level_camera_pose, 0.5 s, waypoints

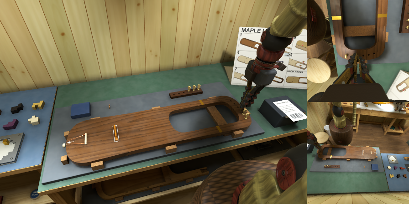R 385 520 556, -1 100 0, -25 0 97, 4. Camera 622, 0 68 73, 100 0 0
R596630389499600500475500597004

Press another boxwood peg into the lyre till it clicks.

R596636389499600500475500597000
